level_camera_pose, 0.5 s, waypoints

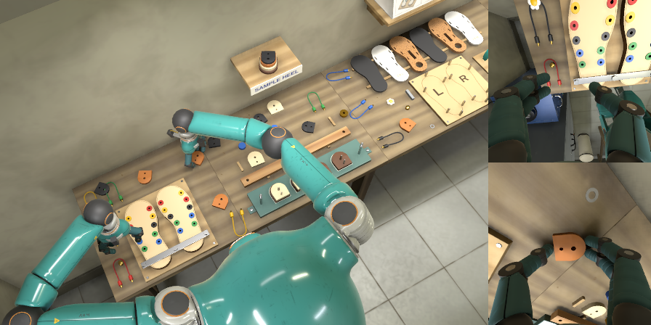R -248 1458 799, 2 100 2, 33 -2 94, 48, tips 0 -34 146, 12 31 146, -12 31 147. L -424 1332 447, 0 100 0, 95 0 30, 59, tips 0 39 146, 12 -37 147, -12 -38 147. Base. Camera 1475, -5 88 47, 100 6 0
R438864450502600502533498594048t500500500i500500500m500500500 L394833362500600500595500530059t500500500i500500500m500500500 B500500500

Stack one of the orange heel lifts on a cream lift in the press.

R439863450502600502534497594028t500510498i500492499m500493499
